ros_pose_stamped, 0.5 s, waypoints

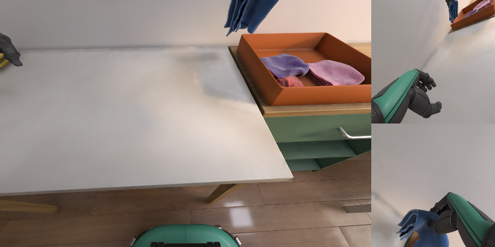R 748 -188 1023, 50 11 -86, 84 18 51, 4, tips 13 34 125, 22 53 126, 1 52 128, -13 48 122, -27 49 109. L 516 403 926, 12 -9 -99, -84 52 -15, 40, tips 15 -20 124, 21 -74 125, 4 -74 125, -13 -75 122, -28 -77 109. Base. Head 0 32. Camera 246 0 1085, 59 0 -81, 0 -100 0
right_pose: {position: {x: 0.7478, y: -0.1878, z: 1.0232}, orientation: {x: 0.605, y: 0.751, z: 0.206, w: 0.166}}
right_gripper: {position: 0.0038}
right_thumb: {thumb_x: 0.0134, thumb_y: 0.0336, thumb_z: 0.1252}
right_index: {index_x: 0.0218, index_y: 0.0528, index_z: 0.1264}
right_middle: {middle_x: 0.0012, middle_y: 0.0519, middle_z: 0.1276}
right_ring: {ring_x: -0.0126, ring_y: 0.0478, ring_z: 0.1223}
right_little: {little_x: -0.0274, little_y: 0.0488, little_z: 0.1093}
left_pose: {position: {x: 0.5159, y: 0.4033, z: 0.9264}, orientation: {x: -0.484, y: 0.872, z: -0.068, w: 0.033}}
left_gripper: {position: 0.0396}
left_thumb: {thumb_x: 0.0148, thumb_y: -0.0196, thumb_z: 0.1242}
left_index: {index_x: 0.0209, index_y: -0.0740, index_z: 0.1254}
left_middle: {middle_x: 0.0041, middle_y: -0.0744, middle_z: 0.1252}
left_ring: {ring_x: -0.0128, ring_y: -0.0746, ring_z: 0.1217}
left_little: {little_x: -0.0278, little_y: -0.0769, little_z: 0.1092}
base: {forward: 0.0000, left: 0.0000, turn_left: 0.000}
head: {pan: -0.001, tilt: 0.559}

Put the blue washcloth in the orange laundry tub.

right_pose: {position: {x: 0.7890, y: -0.3750, z: 1.0212}, orientation: {x: 0.662, y: 0.676, z: 0.234, w: 0.224}}
right_gripper: {position: 0.0000}
right_thumb: {thumb_x: 0.0198, thumb_y: 0.0728, thumb_z: 0.1061}
right_index: {index_x: 0.0186, index_y: 0.0297, index_z: 0.1154}
right_middle: {middle_x: 0.0053, middle_y: 0.0370, middle_z: 0.1193}
right_ring: {ring_x: -0.0125, ring_y: 0.0478, ring_z: 0.1219}
right_little: {little_x: -0.0275, little_y: 0.0496, little_z: 0.1092}
left_pose: {position: {x: 0.5155, y: 0.4032, z: 0.9269}, orientation: {x: -0.483, y: 0.872, z: -0.068, w: 0.034}}
left_gripper: {position: 0.0400}
left_thumb: {thumb_x: 0.0149, thumb_y: -0.0194, thumb_z: 0.1242}
left_index: {index_x: 0.0209, index_y: -0.0738, index_z: 0.1254}
left_middle: {middle_x: 0.0038, middle_y: -0.0750, middle_z: 0.1252}
left_little: {little_x: -0.0277, little_y: -0.0765, little_z: 0.1091}
